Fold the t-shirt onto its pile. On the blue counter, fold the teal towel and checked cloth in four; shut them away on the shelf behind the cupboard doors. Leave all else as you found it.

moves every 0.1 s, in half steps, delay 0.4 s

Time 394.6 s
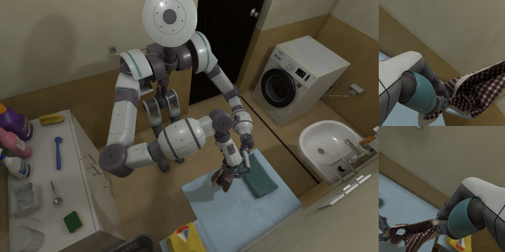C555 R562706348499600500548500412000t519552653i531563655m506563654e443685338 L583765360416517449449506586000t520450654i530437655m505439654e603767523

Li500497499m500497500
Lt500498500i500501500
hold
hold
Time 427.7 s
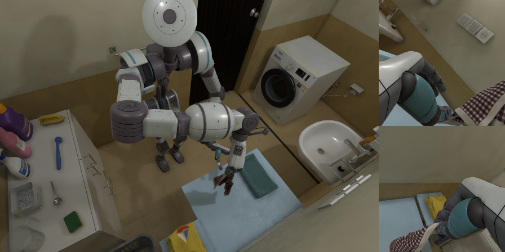C555 R567704343500600500472500404000t520552654i531563655m506562654e462630349 L578775373502512401401515499032t521469653i529416654m506416654e578782536

L489498500500492500500
L480496499500486500500
L476496498500482500500e456524474
L473494497498480501500
L473496497498478501500
L471494498500476500500
L471494498499476498500
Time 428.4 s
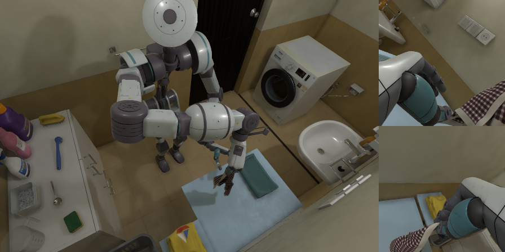C555 R567704343500600500472500404000t520552654i531563655m506562654e462630349 L577775374508512401401515494032t521469653i529416654m506416654e573784534

L471496498499476498500
L473496497500476500500
L473494497500476500500
L473494497498476501500
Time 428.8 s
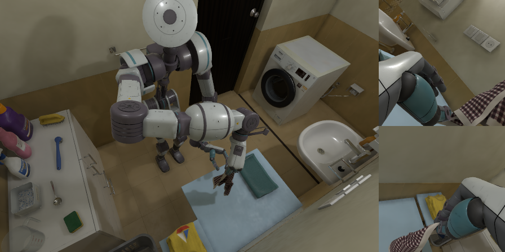C555 R567704343500600500472500404000t520552654i531563655m506562654e462630349 L572774373523512403403514479032t521469653i529416654m506416654e561789527

L472494494498478501500
L472494489500478500500e447504450
L475494484499476498500
L474496478499476498500
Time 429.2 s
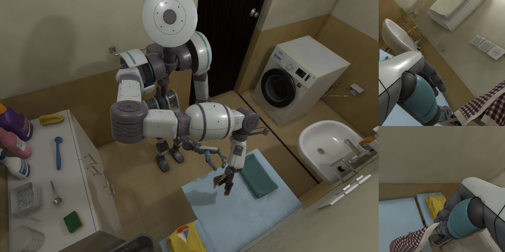C555 R567704343500600500472500404000t520552654i531563655m506562654e462630349 L567773373539511409408515463032t521469653i529416654m506416654e548793519

L472498476500476500500
L472494476500476500500e467494429
L472492476500478500500e492488422
L474494476500478500500e504484419
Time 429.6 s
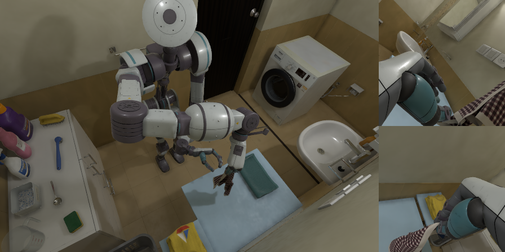C555 R567704343500600499472499404000t520552654i531563655m506562654e462630349 L562772372553510416416515448032t521469653i529416654m506416654e536794509

L476494475501478502500e501482418
L477496474501478502500e503480418
L494496468500482500500e515476422
L517496461500486500500e533474428
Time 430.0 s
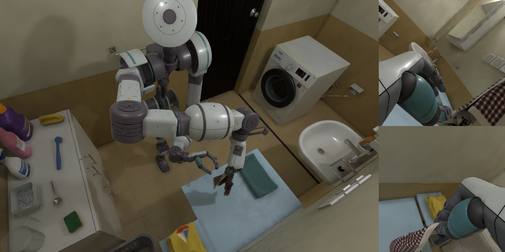C555 R566704343500600500472500404000t520552654i531563655m506562654e462630349 L557771367567510426426515435032t521469653i529416654m506416654e529793495

L536500461e548476441
L542504465501498502500e556478455
L538502471e559480465
L528500479e551480472
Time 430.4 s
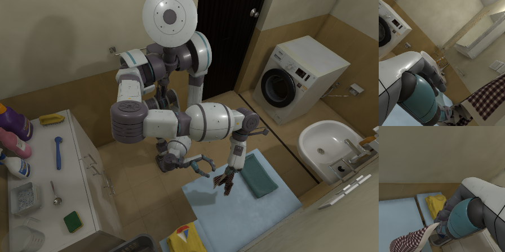C555 R567704343500600500472500404000t520552654i531563655m506562654e462630349 L553770362577510437436515424032t521469653i529416654m506416654e530789479

L514502491e530488484
hold
L500500500
hold
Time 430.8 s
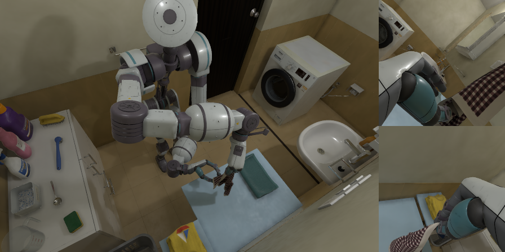C555 R567704343500600499472499404000t520552654i531563655m506562654e462630349 L561770355579509440439514422032t521469653i529416654m506416654e541784468

hold
hold
hold
hold
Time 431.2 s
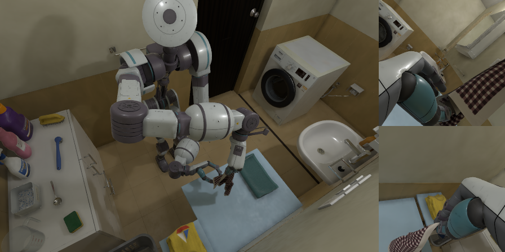C555 R567704343500600500472500404000t520552654i531563655m506562654e462630349 L562770354579510440439514422032t521469653i529416654m506416654e545782467

hold
Lt500497500i500502500m500503500
Lt500495500i500504500m500505500
Lt500495500m500505500
Lt500496500i500504500m500505500
Lt500496500i500504500m500505500
Lt500496500i500504500m500505500
Lt500496500i500504500m500505500
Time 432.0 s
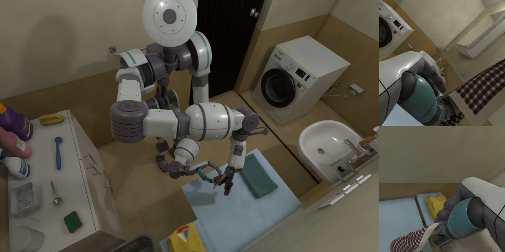C555 R567704343500600500472500404000t520552654i531563655m506562654e462630349 L563770354579510439439514422028t521466653i529418654m506418655e545782467

Lt500496500i500504500m500505500
Lt500496500i500504500m500505500
Lt500496500i500504500m500505500
Lt500496500i500504500m500505500
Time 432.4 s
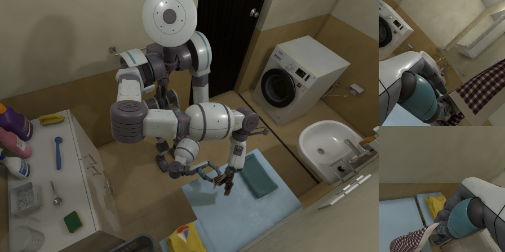C555 R567704343500600500472500404000t520552654i531563655m506562654e462630349 L563770354579510439439514422017t522461653i529423654m506424655e545782467

Lt500496500i500504500m500505500
Lt499495500i500505500m500504500
Lt499495500i501505500
Lt500495500i501505500m500503500
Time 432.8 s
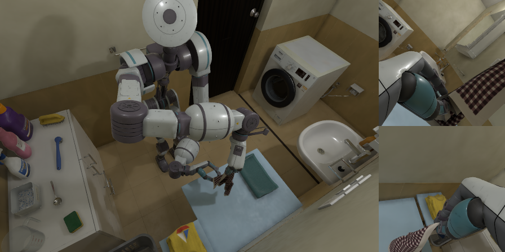C555 R567704343500600500472500404000t520552654i531563655m506562654e462630349 L563770354579510439439514422007t522457653i529427654m506430655e545782467

Lt500495500i500505500m500505500
Lt500493499i500506499
Li499504498m500502498
Lt502482494i499511496m500506497
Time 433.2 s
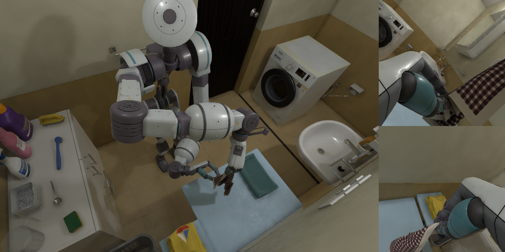C555 R567704343500600500472500404000t520552654i531563655m506562654e462630349 L563770354579510439439514422000t521452653i530432655m506435655e545782467

Lt503473489i499518493m501509495
Lt504469487i499522491m501511495
hold
hold
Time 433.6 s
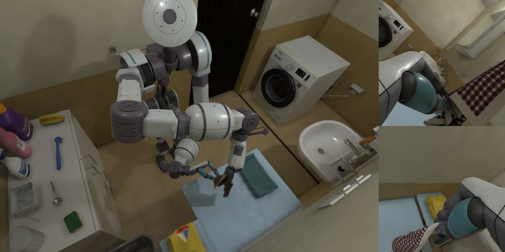C555 R567704343500600500472500404000t520552654i531563655m506562654e462630349 L563770354579510439439514422000t521451655i530434656m506437656e545782467

hold
hold
hold
hold
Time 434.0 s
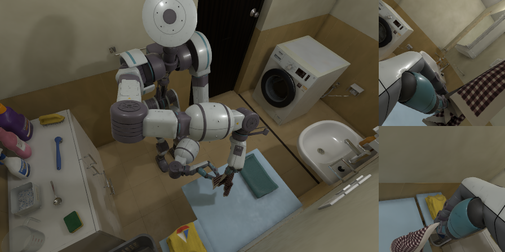C555 R567704343500600500472500404000t520552654i531563655m506562654e462630349 L563770354579510439439514422000t521449654i530435655m506438655e545782467

hold
hold
hold
hold
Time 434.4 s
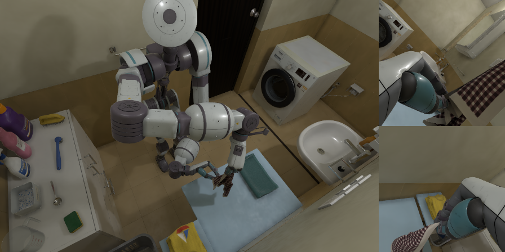C555 R567704343500600500472500404000t520552654i531563655m506562654e462630349 L563770354579510439439514422000t521449654i530435655m505439655e545782467

hold
hold
hold
Le485506506
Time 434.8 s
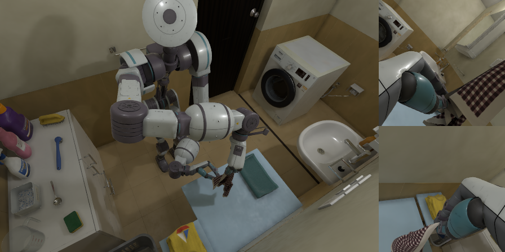C555 R567704343500600500472500404000t520552654i531563655m506562654e462630349 L563770354579510439439514422000t521449654i529435655m505439655e545782467

L499498498e457514516
Le432520524
Le422518525
Le419514524
L498498501e419508522
Le417504519
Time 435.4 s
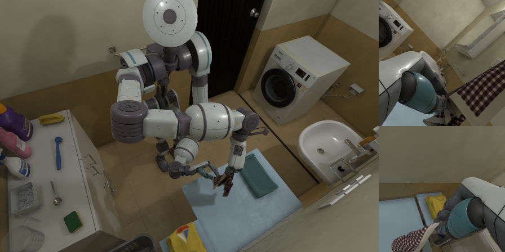C555 R567704343500600500472500404000t520552654i531563655m506562654e462630349 L563770353579510440439514422000t521449654i529435655m505439655e541784468

Le416500515
L500500500e415496513
Le414492509
L500498500e415488507
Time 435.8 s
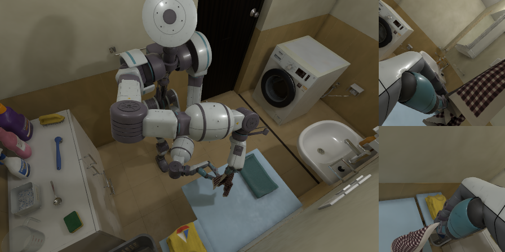C555 R567704343500600500472500404000t520552654i531563655m506562654e462630349 L563770353579511440439514422000t521449654i529435655m505439655e525787473

Le416484504
L500498500497500499500e424482503
R497500499500498500500 L506498504494510496500e481502524
R497504497500494500500 L512500508490522491500e550530552
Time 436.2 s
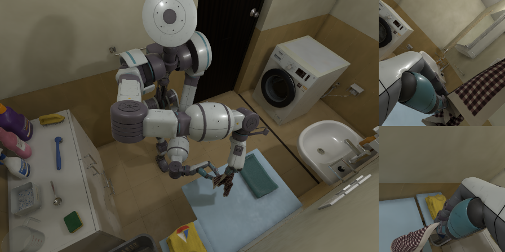C555 R567704343500600500472500404000t520552654i531563655m506562654e462630349 L563770353579511439439514422000t521449654i529435655m505439655e507786475

R497504499500492500500 L518500514487530488500e596544568
R498504501500492500500 L518500514489532487500e614540568
R497502499500492500500 L519496512490530485500e622532563
R495502498502492499500 L517498511492530484500e629522558
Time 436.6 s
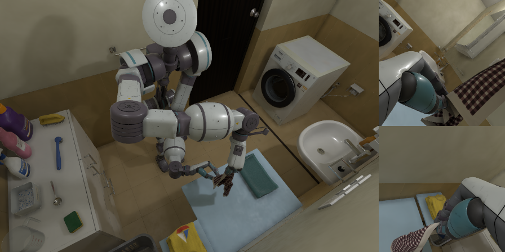C555 R566704343500600500472500404000t520552654i531563655m506562654e462630349 L563770353578509437437514424000t521449654i529435655m505439655e494784477

R494506496502492499500 L517502511495532482500e633514557
R494502496500492500500 L519498510497532480500e622506556
R495502498500490500500 L521496511497532480500e605500557
R496504500500490500500 L521498511499532481500e596496556
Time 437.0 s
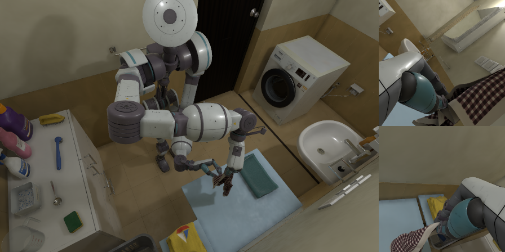C555 R566704343500600499478499402000t520552654i531563655m506562654e459630348 L566768355563497422424515437000t521449654i529435655m505439655e516791490

R495502498500492500500 L521494511501532480500
R495504498500492500500 L519496510502530478500e583488554
R495504498500492500500 L521496509504530477500e582484552
R495504498500492500500 L521494509504532477500
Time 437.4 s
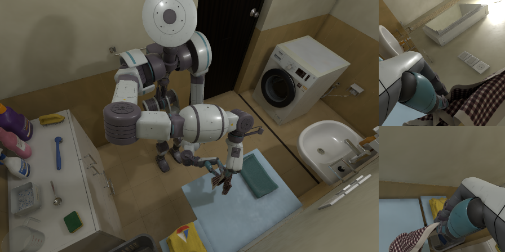C555 R565705342500600500484500401000t520552654i531563655m506562654e457631347 L569768357543487411414524455000t521449654i529435655m505438655e540793502

R495504498502492499500 L521492509506532476500
R495504498502490499500 L523494509509532477500
R494506496500490500500 L523494509510532477500
R492506497500490500500 L523494509512530476500
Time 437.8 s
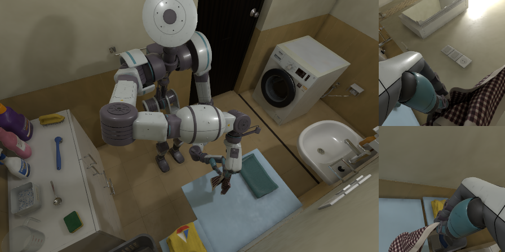C555 R564706341500600500490500400000t520552654i531563655m506563654e454631347 L572767359521485403411538474000t521449654i529435655m505438655e557791513

R492506497500490500500 L520492507512530476500
R490506497500490500500 L520490507512528476500
R490506497500490500500 L519488506515528477500
R490508497500488500500 L519486506517528477500
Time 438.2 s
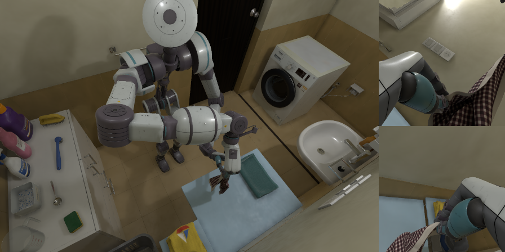C555 R562707341500600500497500400000t520552654i531563655m506563654e451632346 L575765360497489401415553497000t520449654i529435655m505438655e578783521

R492508497500488500500 L517482504517526477500
R490508497500488500500 L517482504517524478500e579428511
R490508497502490499500 L517482504517522478500e572428509
R490506497502490499500 L519480504517522478500e567430507
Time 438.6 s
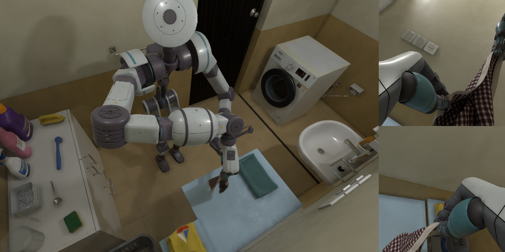C555 R561708340500600500504500400000t519552654i531563655m506563654e447633345 L578764361476501403426565518000t520449654i529435655m505438655e596772527

R490508497500490500500 L516482503520520480500e558436506
R490510497500488500500 L516482503520518480500e553438504
R492506497500488500500 L514478503520518480500e546440504
R490508497500490500500 L514482503523516481500e539446502
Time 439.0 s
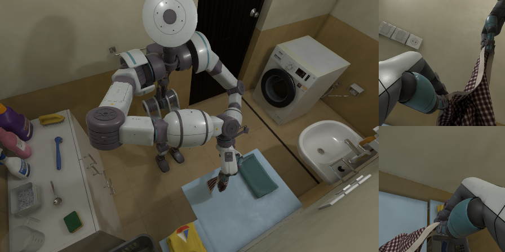C555 R559710340500600500512500401000t519552653i531563655m506563654e443635344 L581761363462517409442572538000t520449654i529435655m505438655e611759530

R490510497500490500500 L513482501523514481500e527460503
R488510496502490499500 L511480502521512481500e506490504
R488510496502488499500 L509478501519512482500e475536507
R486514497500490500500 L508482503521510483500e467548502
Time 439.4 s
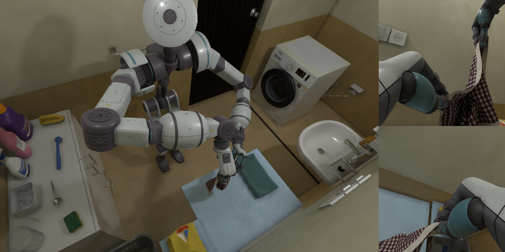C555 R557711339500600500520500402000t519552653i531563655m506563654e439636344 L583758364454536419459573555000t520449654i529435655m505438655e622746531

R486512497499490498500 L511482502521506483500e481526494
R485510495499490498500 L515480501521504483500e504496488
R485514495500490500500 L511486502521504483500e513486484
R486516497500490500500 L511486502520504484500
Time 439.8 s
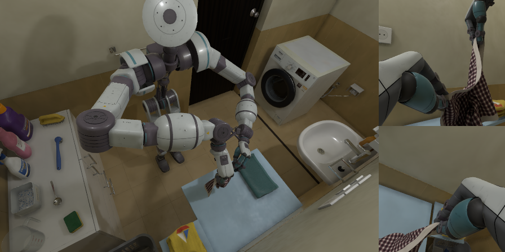C555 R555713338500600501527501404000t519552653i531563655m506563654e434638343 L586755365453553430474568569000t520449654i529435655m505438655e623744532

R485512495500490500500 L511480502520502484500
R483514496502490499500 L510482503520500486500
R483514496502492499500 L507482502520498486500
R483514496500492500500 L506482500520496486500
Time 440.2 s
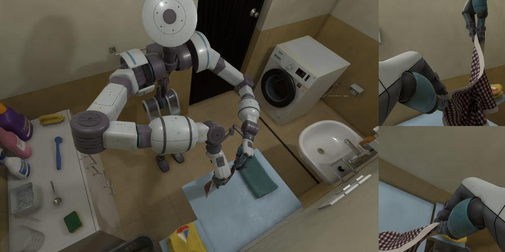C555 R552716337500600500534500406000t519552653i531563655m506563654e430640343 L588752366457569441484558580000t520449654i529435655m505438655e622747530

R486514497500490500500e477504502 L506480498518496487500
R486514497500490500500 L506482498518496487500
R486512497500492500500 L506482498518494487500
R486514497500494500500 L504482499519492488500
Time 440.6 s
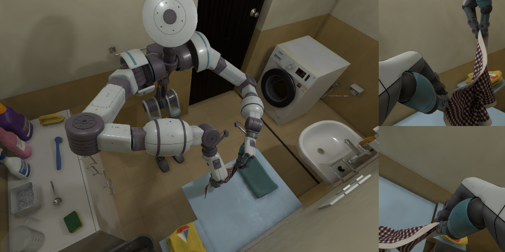C555 R549719336500600500540500408000t519552653i531563655m506563654e424643343 L591749367465580452489548587000t520449654i529435655m505438655e625742526

R488514496500494500500 L504482499517492489500
R489512498 L506482498517492489500
R489512500 L506484498517490489500
R492512501500498500500 L506482498517488489500
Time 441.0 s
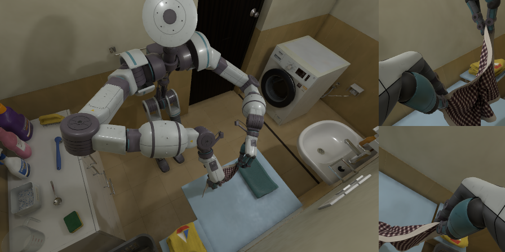C555 R546722336500600500545500411000t519552653i531563655m506563654e420644343 L592746367474589462490537592000t520449654i529435655m505438655e628739519

R491512499 L504482500515486490500
R491512499 L504482500516486492500
R491512499 L506484498516484492500
R494512500 L505482496516484492500
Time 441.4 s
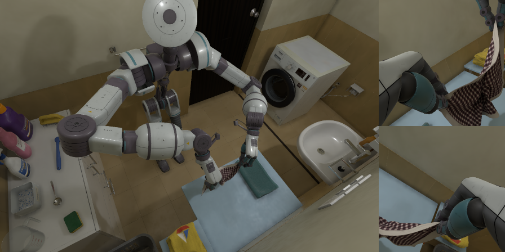C555 R543724335500600500548500412000t519552653i531563655m506563654e417646343 L594742367483594472486526595000t520449654i529435655m505438655e630736512

R493512498 L506484498516482492500
R493512498 L506482498514482492500
R492512501 L506484498515480494500
R492512501 L506484500515478494500
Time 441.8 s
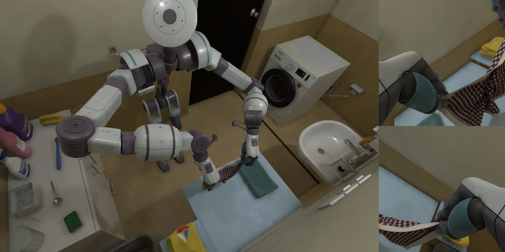C555 R542727335500600500548500412000t519552653i531563655m506563654e415648343 L595739367491598481477517596000t520449654i530434655m505438655e631733503

R492512501 L506484498515478494500e506466453
R493512498 L507484497515478494500e507462457
R496508500 L506488498512486498500
hold
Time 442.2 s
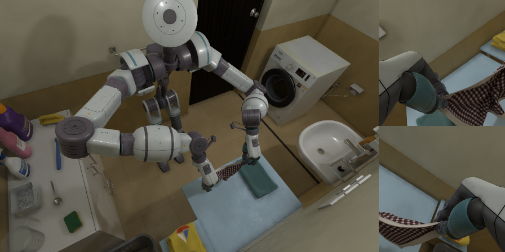C555 R540729335500600500548500412000t519552653i531563655m506563654e414649343 L597736367497599490465508593000t520449654i530435655m505438655e631730494

hold
L503500501499500498500
hold
hold
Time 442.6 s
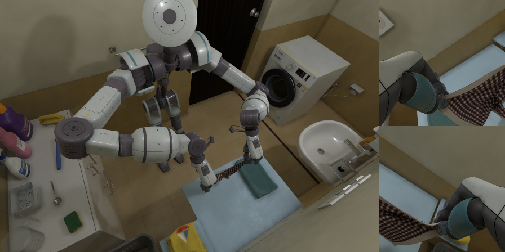C555 R539731335500600500548500412000t519552653i531563655m506563654e413650343 L598733367500600500452500588000t520449654i530435655m505438655e631724486

hold
hold
hold
hold
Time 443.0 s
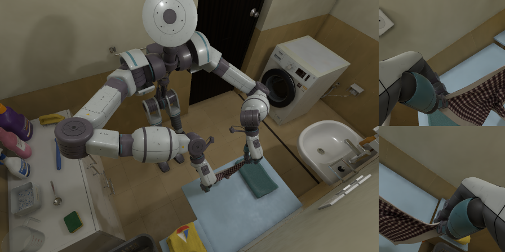C555 R539731335500600500548500412000t519552653i531563655m506563654e413650343 L598733368500600500452500588000t520449654i530435655m505438655e631724486

hold
hold
hold
R500506500503500497500 L497494499
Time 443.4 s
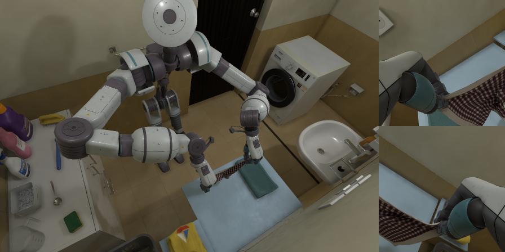C555 R539731335500600500548500412000t519552653i531563655m506563654e413650343 L598733367500600500452500588000t520449654i530435655m505438655e631724486

R501514502505500492500 L495490498
R501522504509500484500e475518503 L492482495
R501528504509500479500e467528504 L491478493
R501534504511500479500e463538503 L488472492
R502536506512500476500e461544504 L488472490
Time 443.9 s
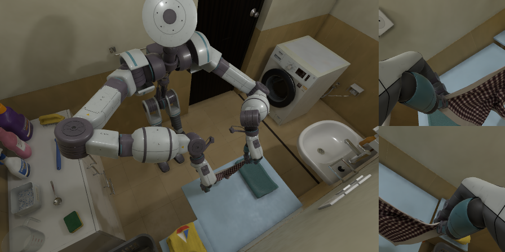C555 R539732335501600501548500412000t519552653i531563655m506563654e412651343 L598732367500600500452500588000t520449654i530435655m505438655e631724486

R504538505514500475500 L488472490
R504538505513500474500 L490472491
R504536505513500474500 L488470490
R505538507513500474500 L483474489501500502500
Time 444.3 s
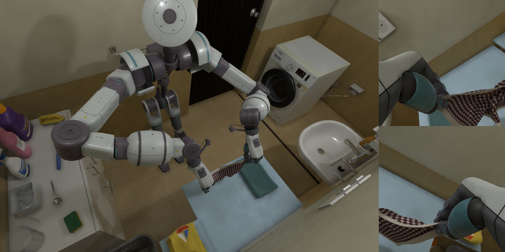C555 R540737336513599507548500412000t519552653i531563655m506563654e407656343 L596728366500600500452500588000t520449654i530435655m505438655e631722482

R507536506513500474500 L483474489
R509536507512500474500 L485474489
R512536508512500474500 L485476489
R516534509513500474500 L483476489
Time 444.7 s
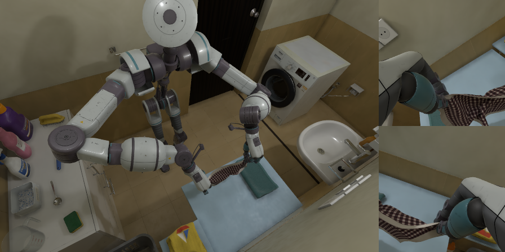C555 R542744338530594517548501412000t519552653i531563655m506563654e399666344 L594722364500600500452500588000t520449654i530435655m505438655e631720477

R519532510513500474500e491544505 L485474489
R521530511513500474500 L485474489
R522530513512500476500 L482476487
R522532513512502476500 L482478487
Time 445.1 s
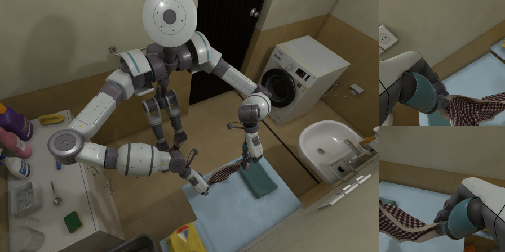C555 R544751339545586525548500413000t519552653i531563655m506563654e394675346 L590717362499600500452500588000t520449654i530435655m505438655e629718472

R523530510513502474500 L480478486
R521530511513502474500 L480480486e493480475
R521528511512500476500 L480482486e499474479
R519524512510500477500 L482480487e503468484
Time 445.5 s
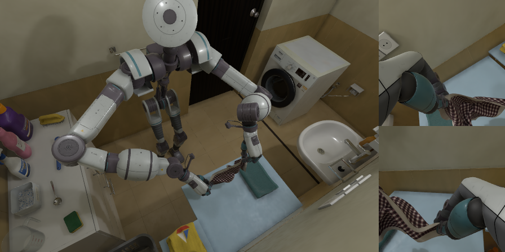C555 R549757342559574533549501413000t519552653i531563655m506563655e393685347 L587712360499600500452500588000t520449654i530435655m505438655e628716466

R517522511510500481500 L486486490e504472488
R514516508508502486500 L491488493e504474494
R508508503503502492500 Le504484499
L498498501
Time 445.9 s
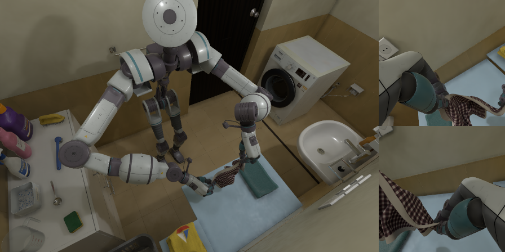C555 R554762345570559539549501413000t519552654i531563655m506563655e392699349 L583708357500600500452500588000t520449654i530435655m505438655e627712461

R500500500499500498500
R500498500 L500500500
hold
hold
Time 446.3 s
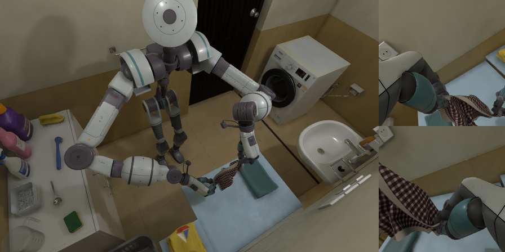C555 R557765347575550542548501413000t519552654i531563655m506563655e392709352 L581705355500600500452500588000t520449654i530435655m505438655e627706460

hold
hold
Rt505523491i498485494m500495497
Rt503503497i499504500m500507499
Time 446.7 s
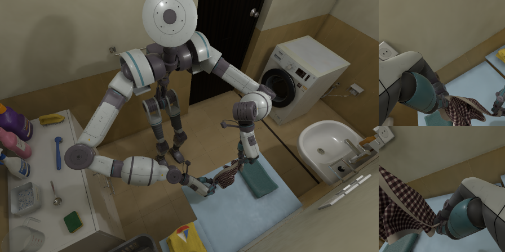C555 R557765347576550542549500413000t519552654i531563655m506563655e392710352 L581705355499600500452500588000t520449654i530435655m505438655e627707460

Rt502484500i499517500m500516500
Rt503482500i499521500
Rt503477500i499520499m501517500
Rt500488500i500510499m500510500
